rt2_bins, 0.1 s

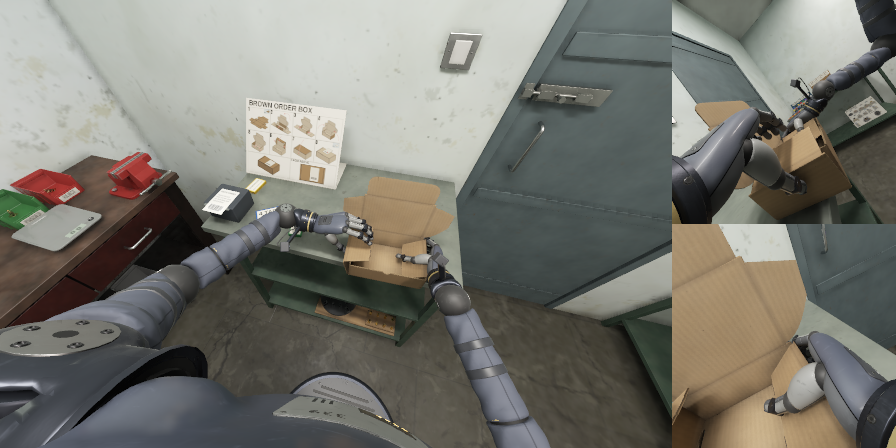R 571 -103 879, 50 71 -50, 83 -56 2, 80, tips 15 0 125, 21 95 125, 4 94 125, -12 95 121, -28 96 107. L 501 57 933, 3 -73 -68, -3 68 -73, 83, tips 16 8 124, 21 -90 125, 4 -91 125, -12 -91 121, -27 -89 109. Base. Head 15 50. Camera 124 20 1473, 62 17 -77, 26 -97 0

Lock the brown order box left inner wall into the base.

0 128 128 128 128 128 128 48 128 128 128 128 128 128 128 128 128 128 128 128 128 128 128 129 128 127 129 128 128 59 128 124 129 128 125 128 128 124 128 128 126 128 128 127 128 128 128 128 128 128
